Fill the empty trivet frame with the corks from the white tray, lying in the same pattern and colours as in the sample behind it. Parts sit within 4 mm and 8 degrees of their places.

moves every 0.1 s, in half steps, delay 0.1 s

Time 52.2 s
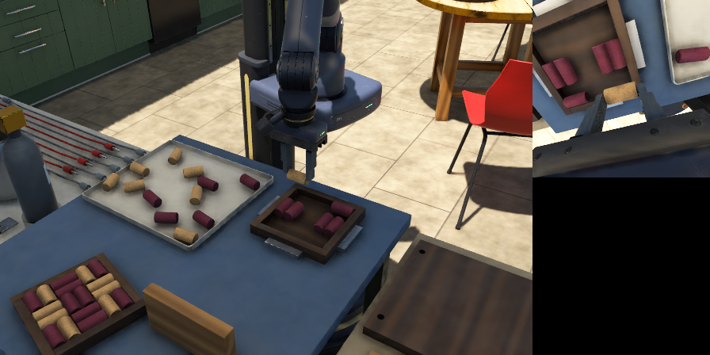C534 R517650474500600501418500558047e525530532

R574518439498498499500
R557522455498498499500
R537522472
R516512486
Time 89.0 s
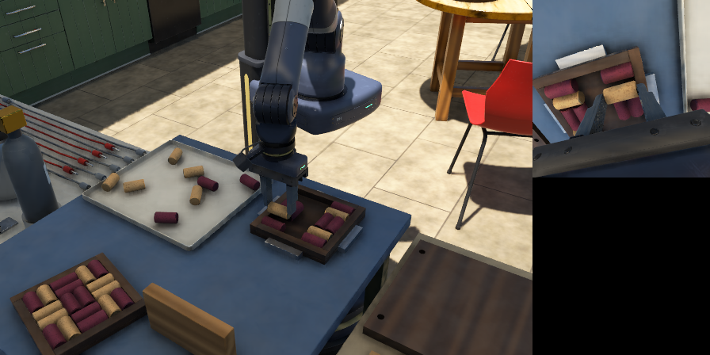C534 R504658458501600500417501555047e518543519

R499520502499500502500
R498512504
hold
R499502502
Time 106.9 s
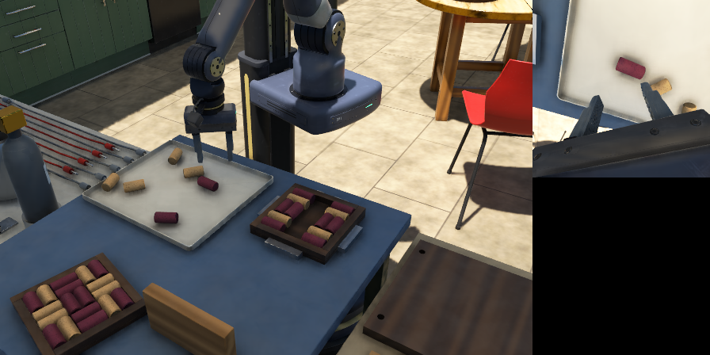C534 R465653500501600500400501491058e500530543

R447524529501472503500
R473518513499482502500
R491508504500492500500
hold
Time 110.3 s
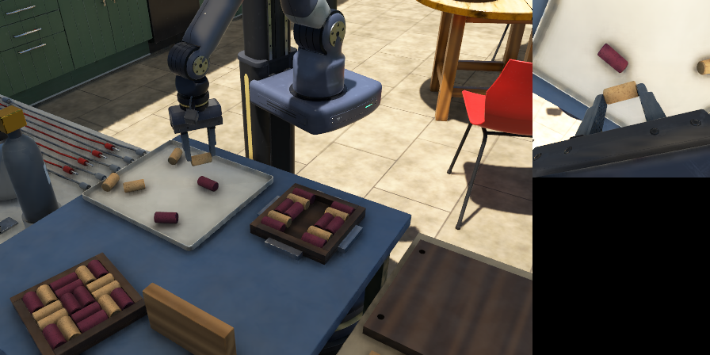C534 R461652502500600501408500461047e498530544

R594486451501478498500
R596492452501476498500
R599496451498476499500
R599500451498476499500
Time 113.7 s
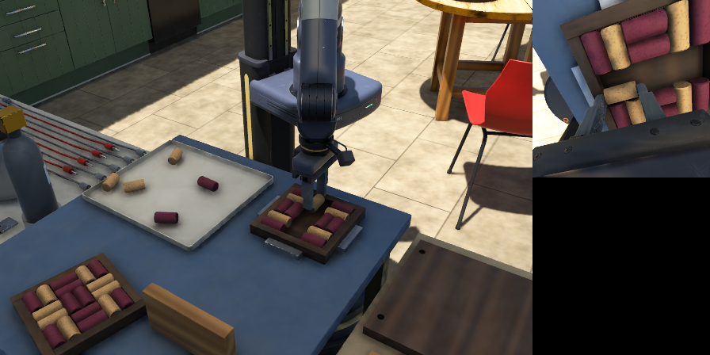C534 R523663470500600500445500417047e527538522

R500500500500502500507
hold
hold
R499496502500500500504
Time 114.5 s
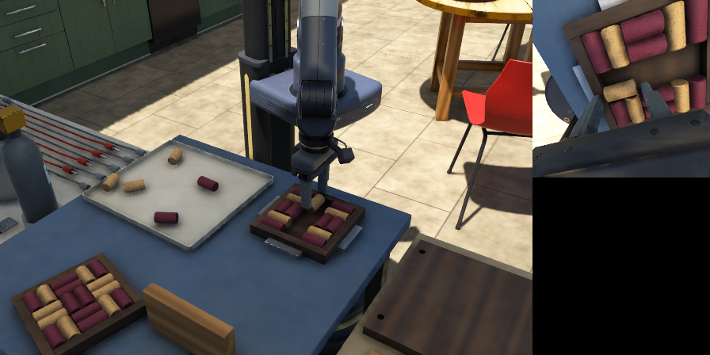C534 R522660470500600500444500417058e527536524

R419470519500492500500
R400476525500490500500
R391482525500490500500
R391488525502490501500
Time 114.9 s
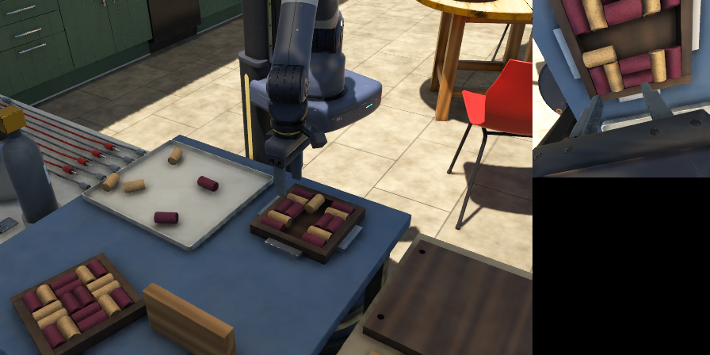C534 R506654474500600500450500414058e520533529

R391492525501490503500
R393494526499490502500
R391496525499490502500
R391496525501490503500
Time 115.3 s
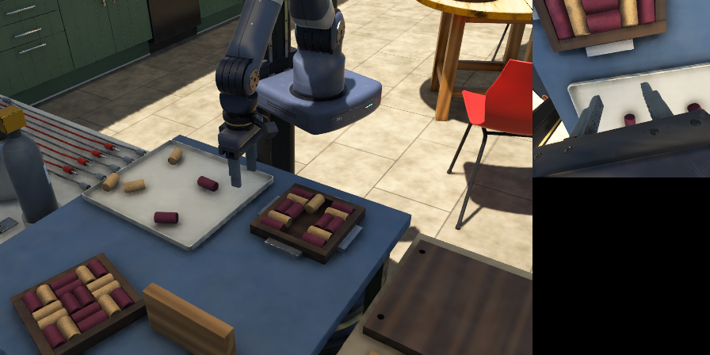C534 R482652479500600501456501410058e508533533

R393496524501492503500
R393498526500492500500
R393500526500490500500
R393502526499490502500
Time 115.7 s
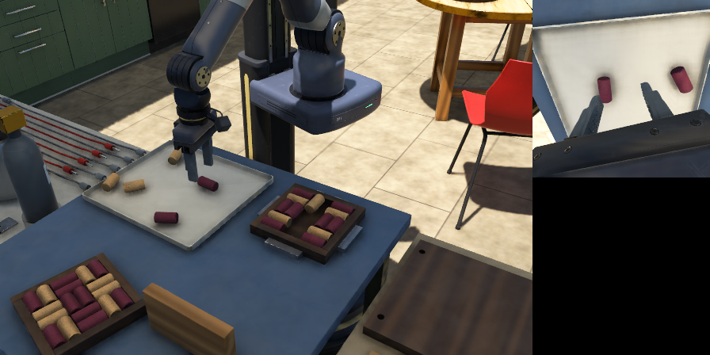C534 R458652485500600501463501407058e496537535

R393502524499490502500
R393502524499490502500
R393504526501490503500
R393508526502490501500
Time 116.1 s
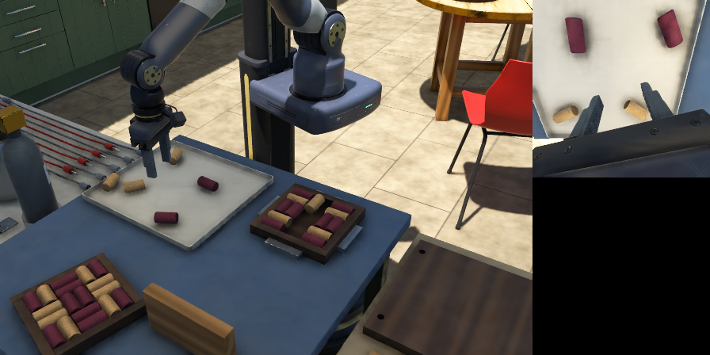C534 R434652490500600500470500405058e484544537

R396510524500492500500
R401514524499492502500
R426516518499492502500
R451518513499492502500
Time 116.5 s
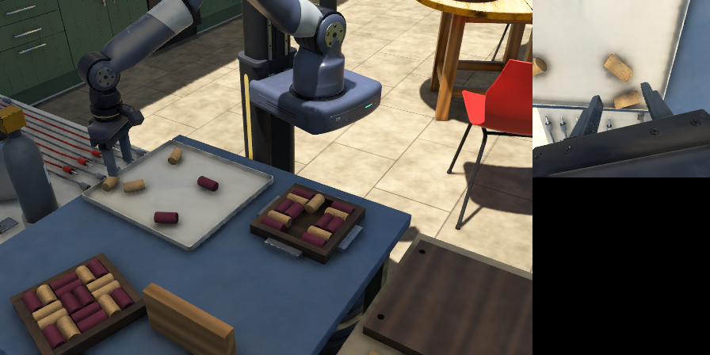C534 R410655495500600501477501403058e471556539

R477510506
R495502502
hold
hold
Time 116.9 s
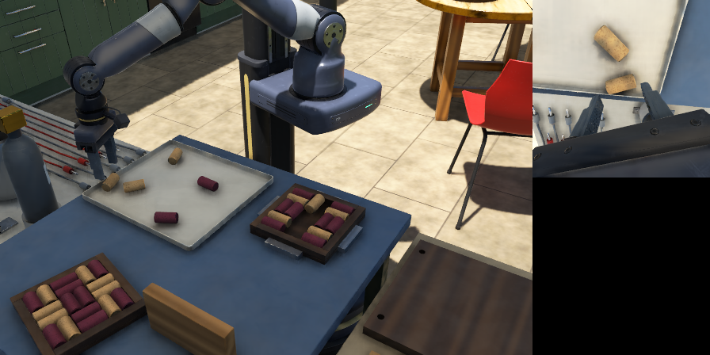C534 R404658497500600500481500402058e467561539

hold
hold
R504498500
R505498498
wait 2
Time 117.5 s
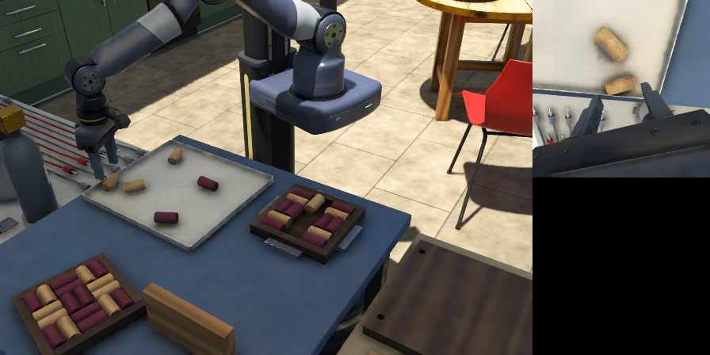C534 R404658497500600500480500402058e467561539

hold
R504518502500502500500
R504536502
R504534502500502500500
R502518501
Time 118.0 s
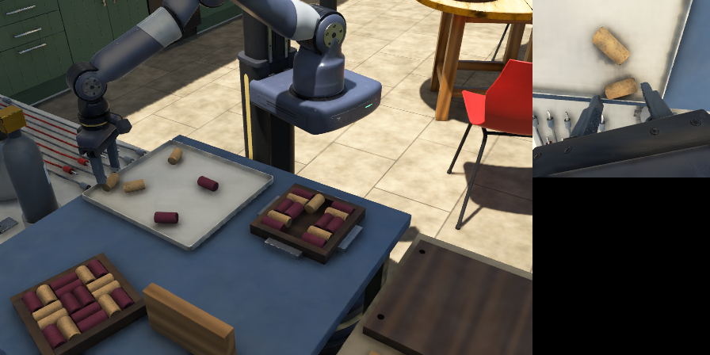C534 R404662497500600501480500402058e466563538

R502506501
hold
R502498501500500500485
hold
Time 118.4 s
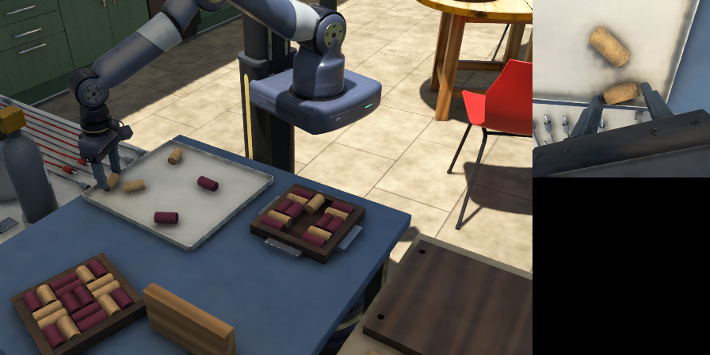C534 R404664497500600500479500402058e466564538

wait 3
R502498501500500500495
hold
hold
R502482501
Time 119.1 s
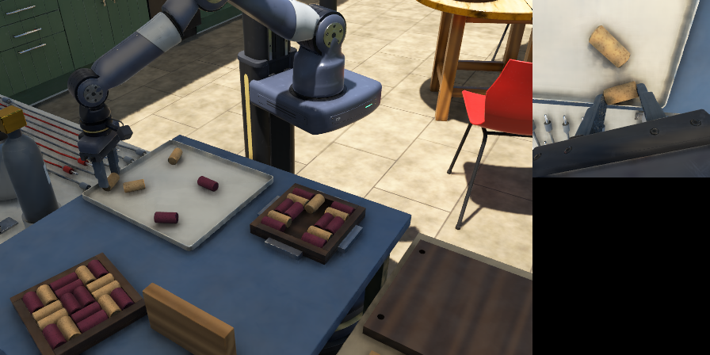C534 R404664497500600500479500402047e465564538

R505464498
R525452495500502500500
R547452490500506500500
R573460483502508501500
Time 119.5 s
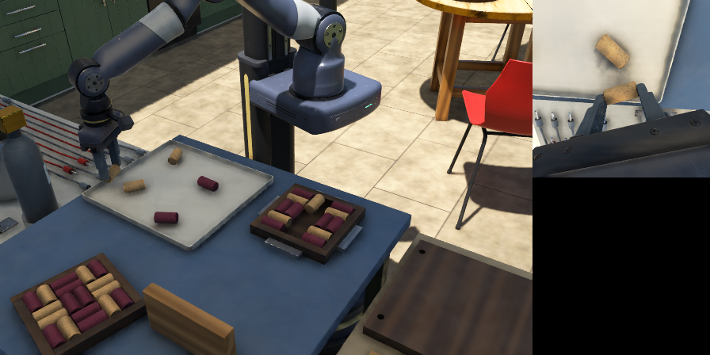C534 R408657496500600500478500403047e468560539

R592470477502508501500
R605478475500508500500
R607482476498508499500
R607488476501508498500
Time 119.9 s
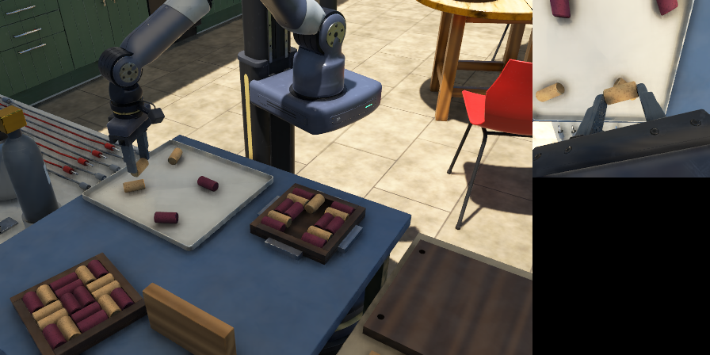C534 R428651491499600501472500404047e480547538

R607490476501510498500
R605492475500510500500
R605494475500508500500
R605496475499508497500
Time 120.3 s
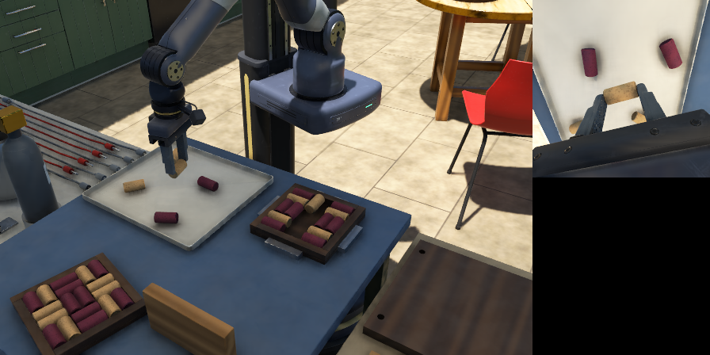C534 R451649486499600501465500406047e492538537

R604498476499508497500
R605500475501508498500
R605500475500508500500
R605500475500508500500
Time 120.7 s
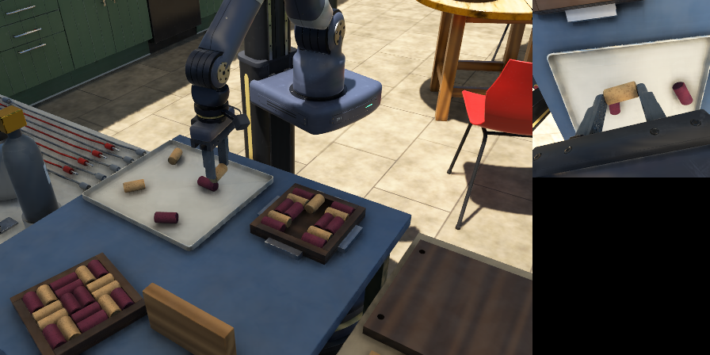C534 R474649480499600501459501409047e504534535

R604502476499508497500
R604504476499508497500
R605504475500508500500
R604508476500508500500
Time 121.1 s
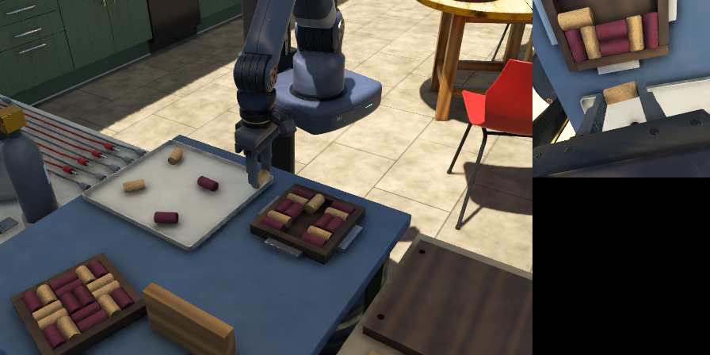C534 R497650475499600501453500412047e515532532

R604510476499508497500
R602512475499508497500
R598514475500508500500
R576518483500508500500
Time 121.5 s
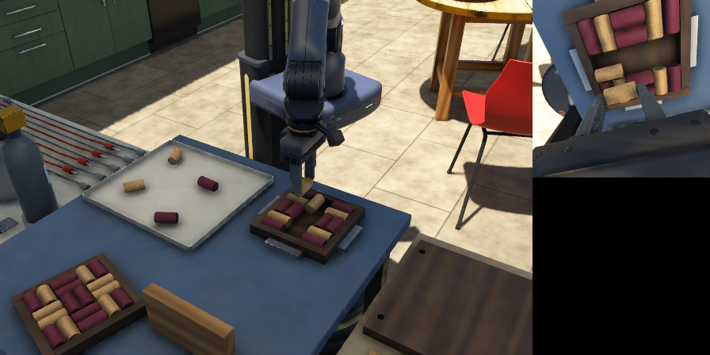C534 R519652469499600501448500415047e525533528

R547518490499506497500
R522512496499504497500
hold
hold
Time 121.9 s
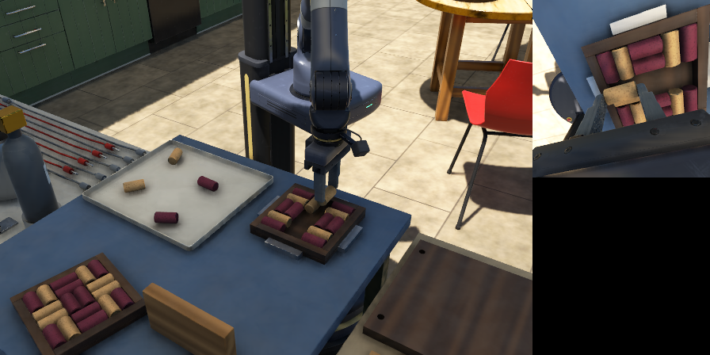C534 R529656467500600501444501417047e531535525

hold
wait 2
R496498503
hold
hold
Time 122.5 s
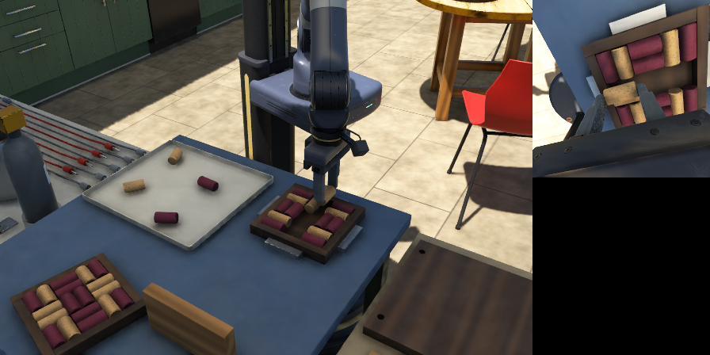C534 R528655467500600501444501417047e531535525

hold
R498514499
R499526497
R499532497
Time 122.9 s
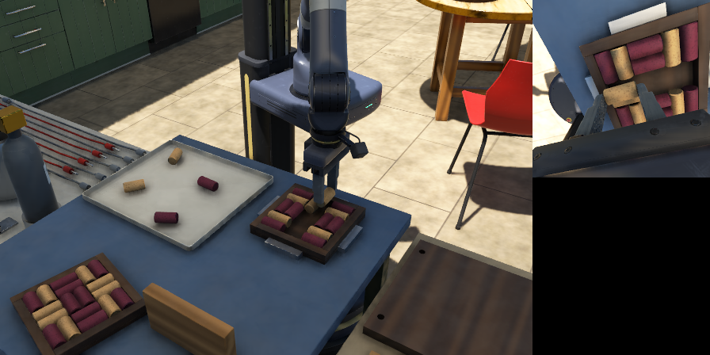C534 R528657467500600501444501417047e530536524

R500528500
R499520502
R500512504
R501504503
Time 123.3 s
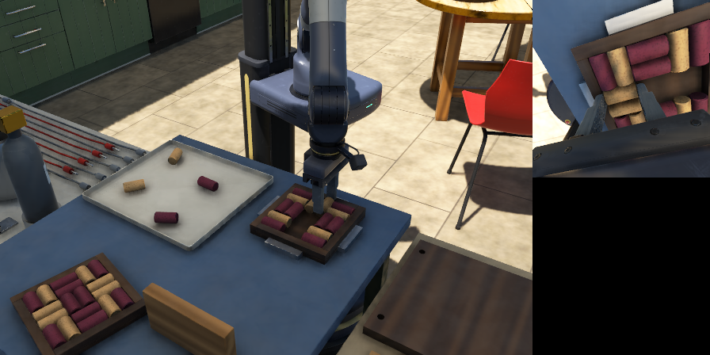C534 R528663467500600501444501417047e530539520

hold
hold
R501502503500500500510
R501502503500500500507
hold
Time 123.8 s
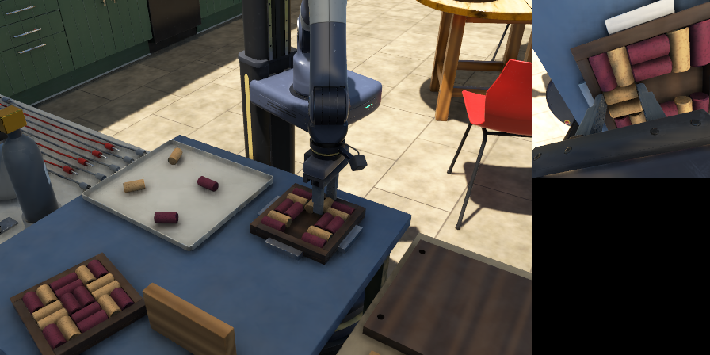C534 R528663467499600500444500417050e530539520

hold
R500492500500500500504
R499480502
R487470509500498500500
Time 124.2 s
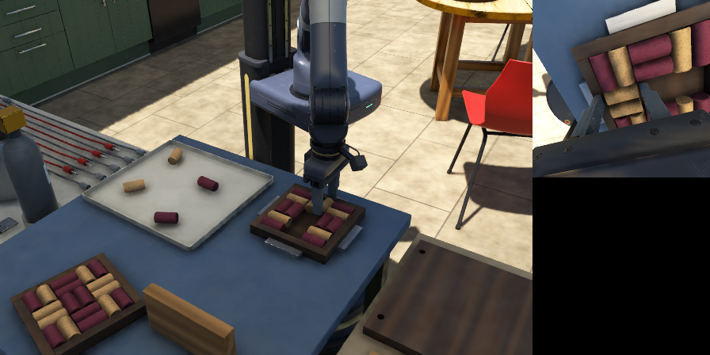C534 R528663467500600501444500417058e530539520

R466464523500494500500
R444466539500492500500
R425472551500490500500
R410480558500488500500
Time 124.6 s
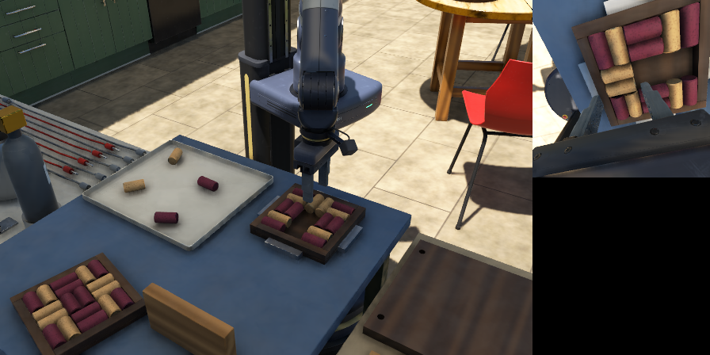C534 R521656471500600501448500415058e527534527

R407486560500488500500
R408490561502488501500
R408492561501488503500
R407494560499490502500
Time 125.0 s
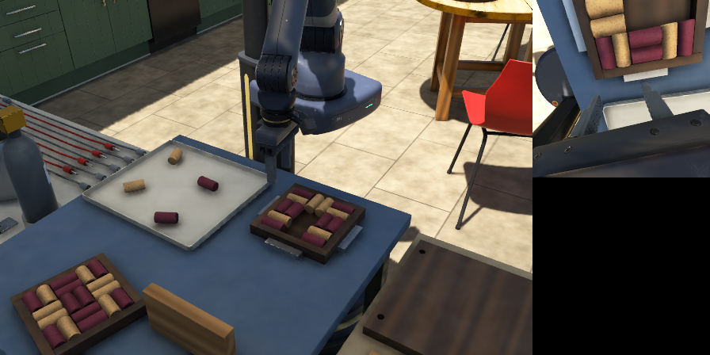C534 R502653484500600501455501410058e518529535

R407496560500490500500
R409498559502488501500
R408500561501488503500
R409502559501488503500
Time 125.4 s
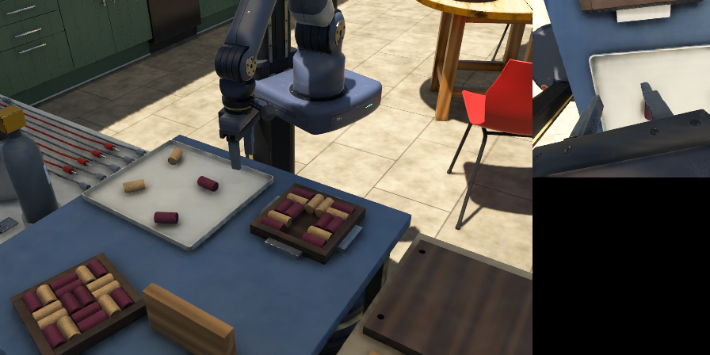C534 R481652497500600501463501407058e508527543

R408502561501488503500
R409504559502490501500
R409506559500490500500
R409508559499488502500
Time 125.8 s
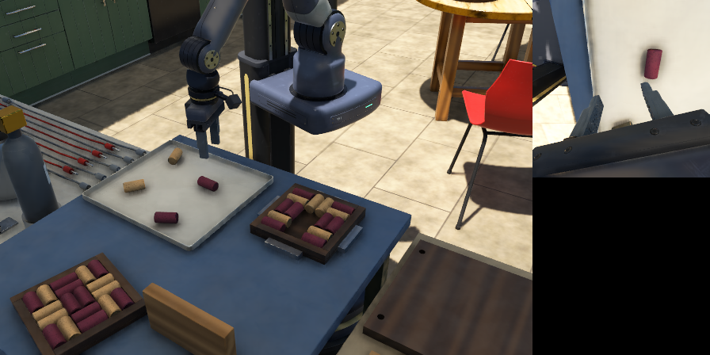C534 R461652510500600501472501404058e499528548

R408512561501488503500
R422516552502490501500
R447520534502492501500
R470516519501494503500
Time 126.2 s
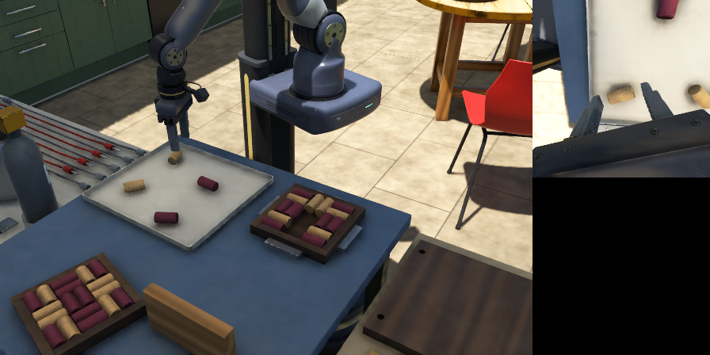C534 R442655523500600500480500402058e488532553

R490508506
hold
hold
hold
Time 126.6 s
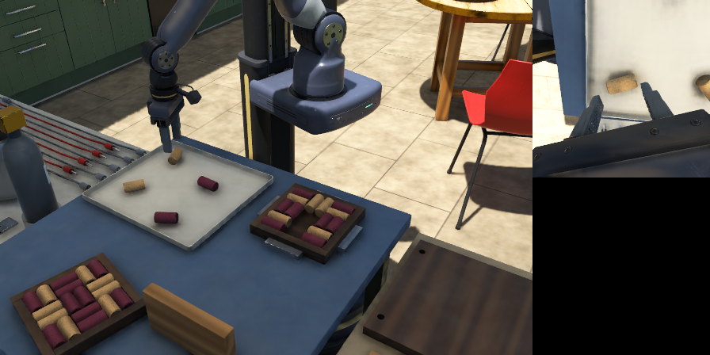C534 R438658525499600501483501402058e485534554

hold
R503498499
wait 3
R504518497
R504534497
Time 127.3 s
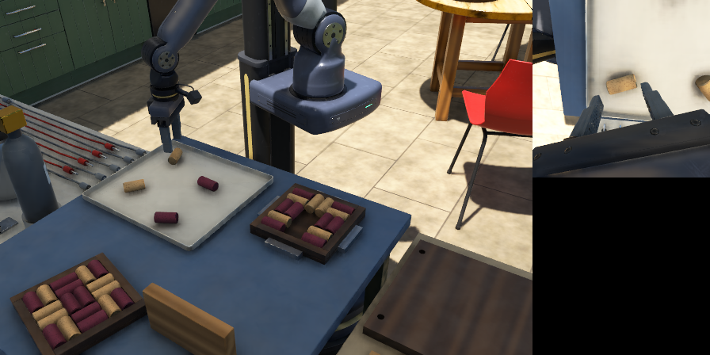C534 R438657525499600501483501402058e485534554

R504532497
R503520499
hold
hold
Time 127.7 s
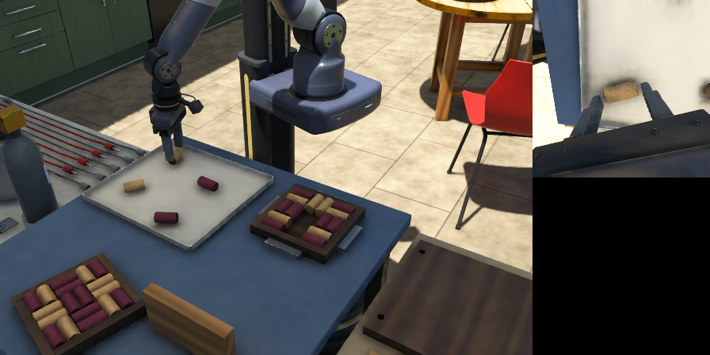C534 R439664525499600501483501402058e482537551

hold
R502500501500500500485
hold
hold
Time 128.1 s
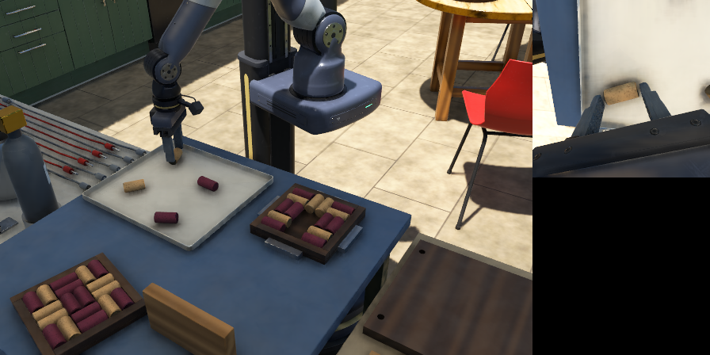C534 R439664525499600501483501402050e482537551

hold
hold
R502498501500500500495
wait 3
R501482498
R504464497
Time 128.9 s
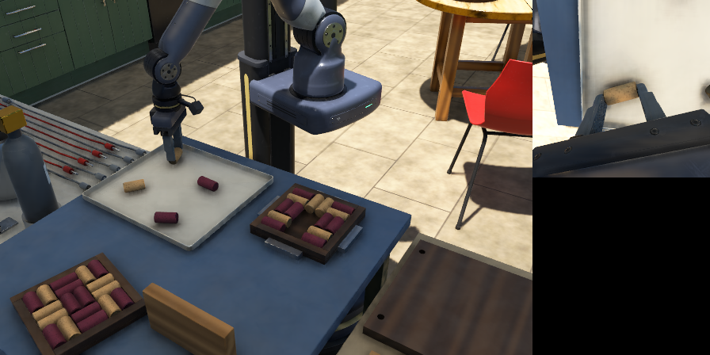C534 R439664525500600501483501402047e482537551

R516454486500502500500
R531454471500506500500
R549460451500510500500
R564468436500510500500
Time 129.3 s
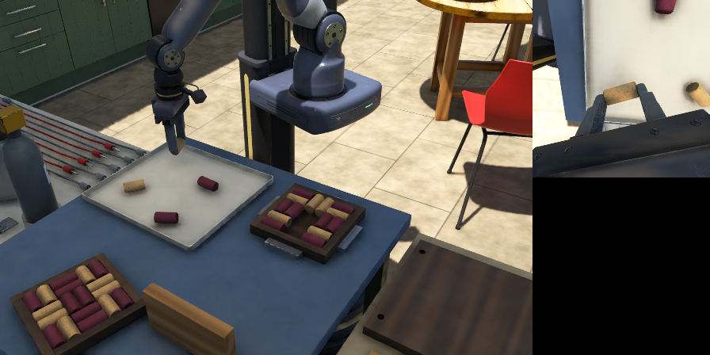C534 R443654520499600501479501402047e488532552

R571478431501510498500
R572484429499510497500
R573488427498510499500
R573492427498510499500
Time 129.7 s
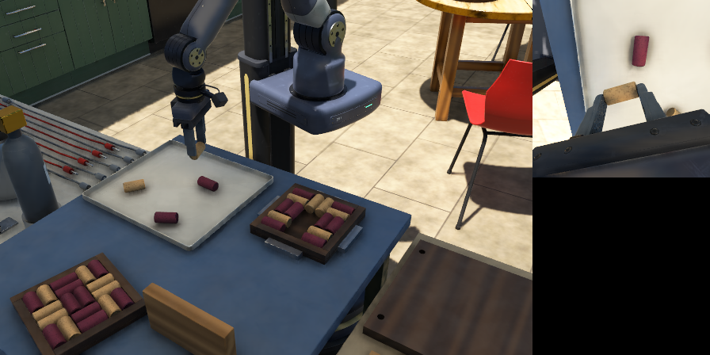C534 R458650505499600501472501404047e497529547

R570494428498510499500
R570496428498510499500
R572498429500510500500
R572500429501510498500
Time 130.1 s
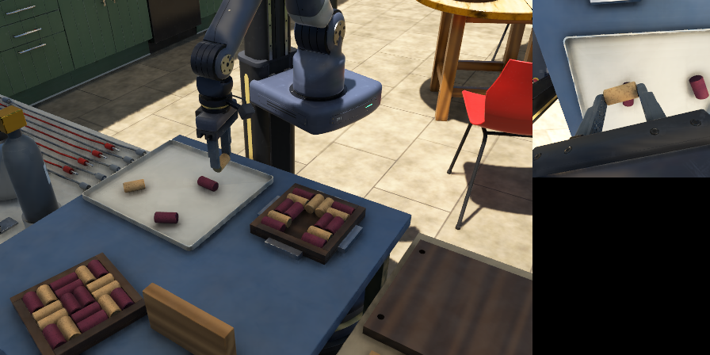C534 R474649489499600501464500407047e505530540

R572500429499510497500
R572502429498510499500
R569504430498510499500
R571506431500510500500
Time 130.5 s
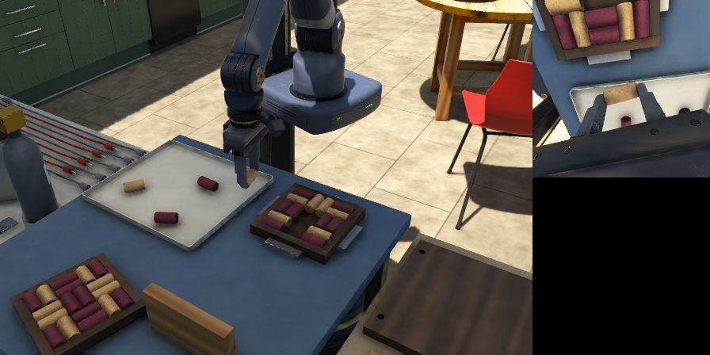C534 R490649473499600501457501410047e512533532

R572508429500510500500
R572510429498510499500
R572512429499510497500
R567516433498510499500
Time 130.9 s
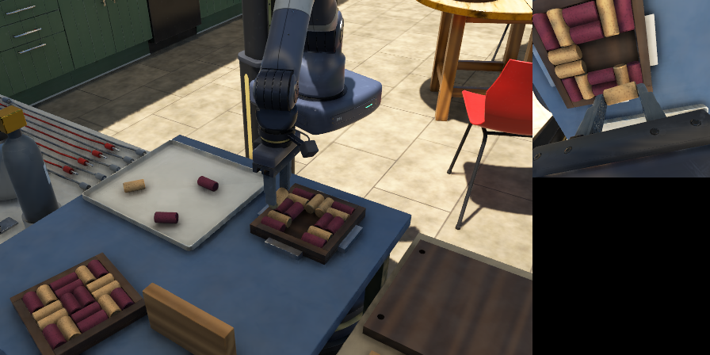C534 R505651457499600501450501413047e519539522

R550520449498508499500
R531518469500506500500
R513510487500504500500
hold
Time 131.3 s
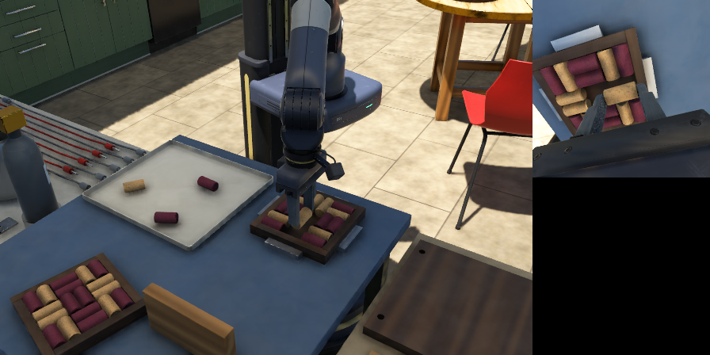C534 R515655447499600501445501416047e524546514

hold
hold
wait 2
R498498504
hold
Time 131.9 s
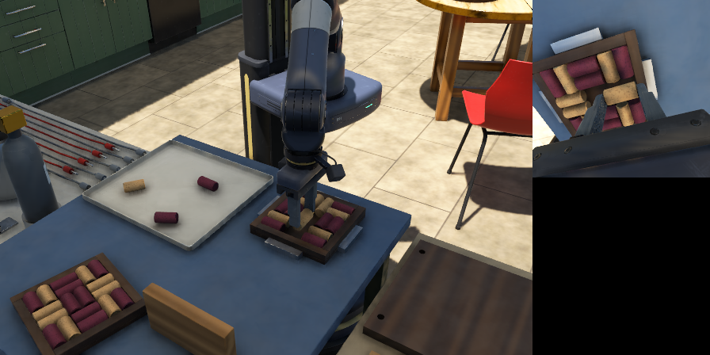C534 R515655447499600501445501417047e524547514

hold
hold
R499512502500502500500
R500526500
R500532500
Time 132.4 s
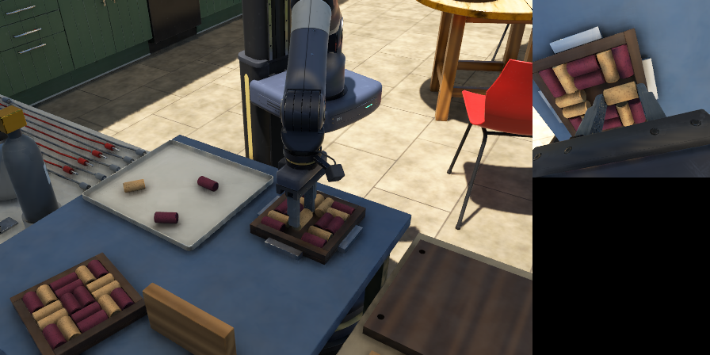C534 R515656447499600501444501417047e524547514

R500530500
R499522502
R497512501
hold
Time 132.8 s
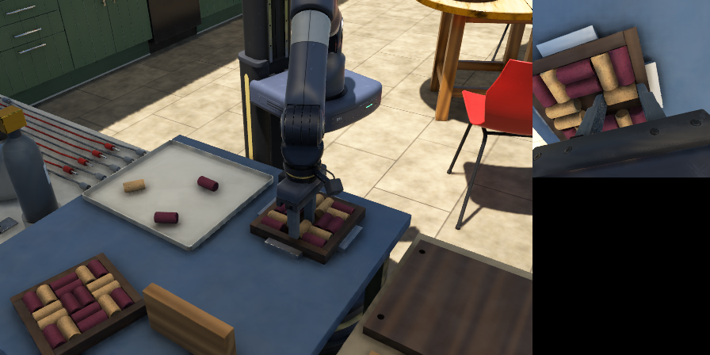C534 R515663447500600501444501417047e523550511

hold
hold
R500500500500502500510
R500500500500502500507
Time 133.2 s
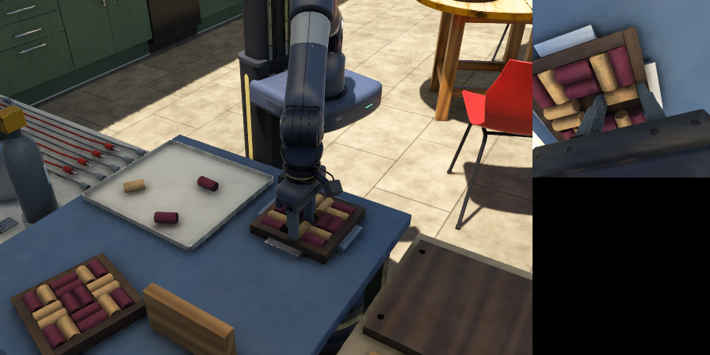C534 R514663447500600501444501417049e523551511

hold
R501500503
R501494503500500500504
R501482503
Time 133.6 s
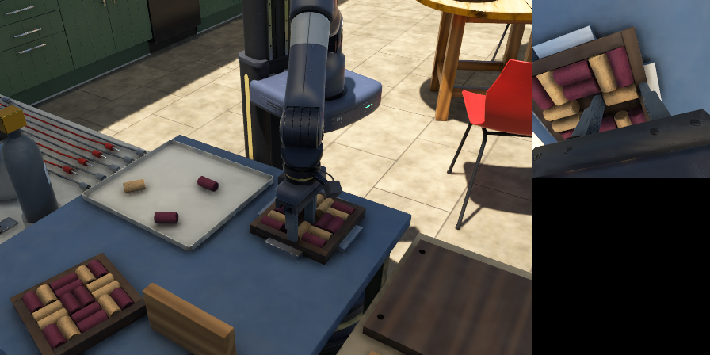C534 R514664447499600501443501418054e523551511

R487470507498502499500
R466462519498508499500
R440464530500514500500
R421472541500516500500
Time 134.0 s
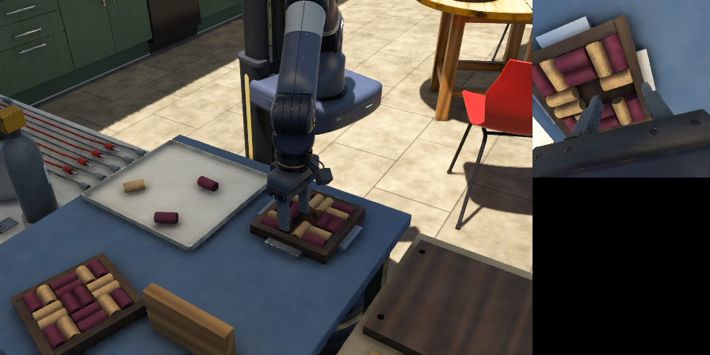C534 R509657449500600500440500420058e521547514

R407480547500518500500
R403486550500518500500
R404490548502518501500
R404492548502518501500
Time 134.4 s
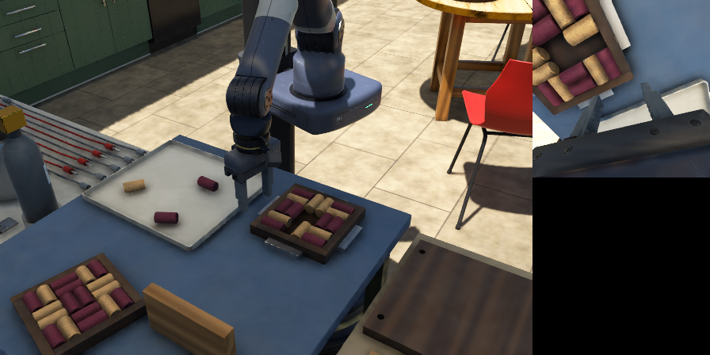C534 R489653459500600500430501429058e512542521

R406494549500516500500
R404494548500518500500
R404496548501518503500
R403498550501518503500
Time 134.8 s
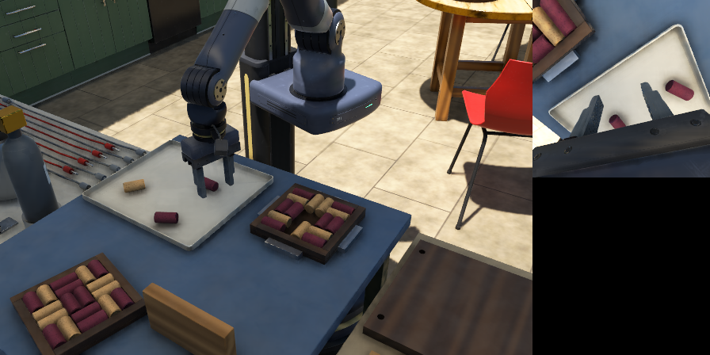C534 R468652469501600501421501439058e502541526

R404500548500518500500
R404502548500518500500
R403504550500518500500
R406506549499516502500
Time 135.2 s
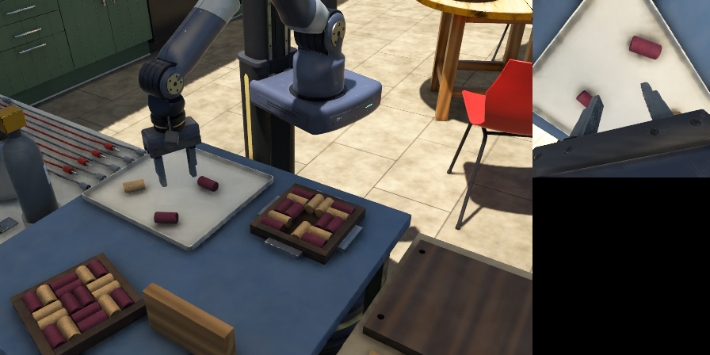C534 R446653480501600501413501451058e491543531

R407508547501516503500
R407512547502518501500
R421516541500518500500
R445520528499514502500
